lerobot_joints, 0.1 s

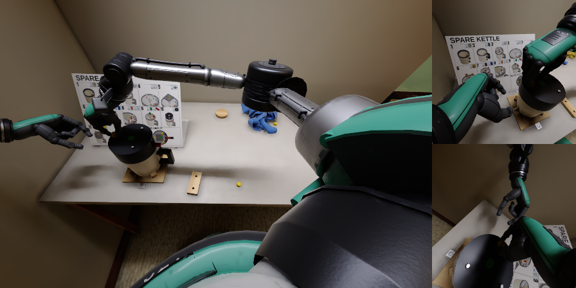R joints 81 24 -80 83 80 -57 -2, 539 50 206, 1 0 -100, 50 87 1, 5, tips 15 34 124, 16 63 126, 6 44 67, -10 42 60, -22 40 54. L joints 75 43 -77 65 127 -59 -18, 573 140 191, -37 -53 -77, -82 57 -1, 20, tips 15 -23 125, 15 -71 125, 6 -43 74, -10 -40 66, -21 -39 60. Torso joints 315. Base. Head -32 48. Camera 91 -42 565, 52 -35 -78, -53 -85 3
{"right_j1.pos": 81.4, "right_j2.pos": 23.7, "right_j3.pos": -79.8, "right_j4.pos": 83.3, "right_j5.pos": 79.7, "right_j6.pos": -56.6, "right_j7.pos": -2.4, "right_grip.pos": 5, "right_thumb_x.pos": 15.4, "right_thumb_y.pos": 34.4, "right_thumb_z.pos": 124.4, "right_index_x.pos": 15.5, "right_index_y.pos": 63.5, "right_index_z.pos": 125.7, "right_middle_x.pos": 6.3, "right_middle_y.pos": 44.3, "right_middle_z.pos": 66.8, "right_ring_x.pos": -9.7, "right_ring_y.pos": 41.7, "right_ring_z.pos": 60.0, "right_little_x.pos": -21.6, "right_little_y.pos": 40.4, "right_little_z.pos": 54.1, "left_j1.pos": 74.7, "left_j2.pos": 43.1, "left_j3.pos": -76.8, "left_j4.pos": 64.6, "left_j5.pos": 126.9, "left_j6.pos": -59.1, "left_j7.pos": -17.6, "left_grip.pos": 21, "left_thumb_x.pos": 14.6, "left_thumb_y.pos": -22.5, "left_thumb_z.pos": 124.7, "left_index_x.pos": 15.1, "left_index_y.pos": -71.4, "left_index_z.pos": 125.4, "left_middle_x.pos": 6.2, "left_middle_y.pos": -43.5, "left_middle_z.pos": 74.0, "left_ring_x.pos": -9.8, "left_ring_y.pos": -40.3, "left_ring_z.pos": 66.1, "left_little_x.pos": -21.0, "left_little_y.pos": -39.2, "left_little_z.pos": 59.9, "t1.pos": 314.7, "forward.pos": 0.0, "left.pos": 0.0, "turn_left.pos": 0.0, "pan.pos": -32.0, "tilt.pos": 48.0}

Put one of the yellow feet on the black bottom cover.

{"right_j1.pos": 80.9, "right_j2.pos": 23.7, "right_j3.pos": -80.0, "right_j4.pos": 83.3, "right_j5.pos": 79.3, "right_j6.pos": -56.2, "right_j7.pos": -2.4, "right_grip.pos": 0, "right_thumb_x.pos": 15.6, "right_thumb_y.pos": 38.7, "right_thumb_z.pos": 123.2, "right_index_x.pos": 15.5, "right_index_y.pos": 57.7, "right_index_z.pos": 124.0, "right_middle_x.pos": 6.3, "right_middle_y.pos": 44.4, "right_middle_z.pos": 67.0, "right_ring_x.pos": -9.7, "right_ring_y.pos": 41.7, "right_ring_z.pos": 60.2, "right_little_x.pos": -20.9, "right_little_y.pos": 40.7, "right_little_z.pos": 53.2, "left_j1.pos": 74.7, "left_j2.pos": 43.1, "left_j3.pos": -76.8, "left_j4.pos": 64.6, "left_j5.pos": 126.9, "left_j6.pos": -59.1, "left_j7.pos": -17.6, "left_grip.pos": 21, "left_thumb_x.pos": 14.6, "left_thumb_y.pos": -22.5, "left_thumb_z.pos": 124.7, "left_index_x.pos": 14.9, "left_index_y.pos": -71.1, "left_index_z.pos": 125.3, "left_middle_x.pos": 6.1, "left_middle_y.pos": -43.6, "left_middle_z.pos": 73.8, "left_ring_x.pos": -9.8, "left_ring_y.pos": -40.2, "left_ring_z.pos": 65.5, "left_little_x.pos": -21.6, "left_little_y.pos": -39.2, "left_little_z.pos": 60.3, "t1.pos": 314.7, "forward.pos": 0.0, "left.pos": 0.1, "turn_left.pos": 0.0, "pan.pos": -32.0, "tilt.pos": 48.0}
